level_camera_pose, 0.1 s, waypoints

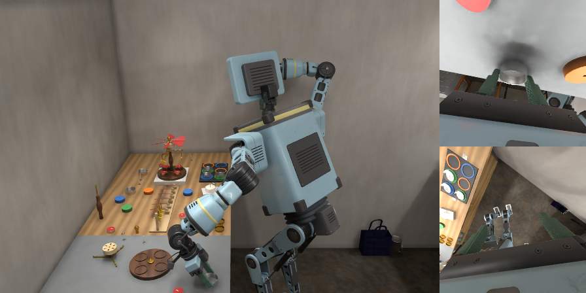R 268 592 2066, 0 100 0, 73 0 69, 110. L -63 954 1063, 51 86 -2, 4 1 100, 55. Base. Camera 1779, -1 38 93, 100 3 0
R567648766500600500573500569110 L484739516551586498504501600055 B500500500

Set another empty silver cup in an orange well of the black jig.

L483730517551586498504500600053
